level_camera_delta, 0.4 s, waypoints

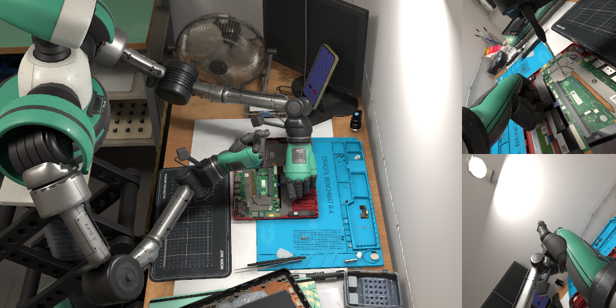R 15 1022 1202, 50 -36 79, 79 -17 -58, 0, tips 54 100 77, 23 46 56, 5 45 53, -12 42 46, -29 40 43. L 86 1236 1175, 0 100 1, 3 -1 100, 1, tips 18 -35 106, 18 -59 108, 7 -43 74, -10 -40 65, -21 -39 59. Base. Camera 1246, -4 68 73, 100 6 0

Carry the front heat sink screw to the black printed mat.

R521498485502559500500t501500500i500501499m500501500r500502499l500501500 L499506502501500500502i498496503m500500501r500500499l500500499 B500500500
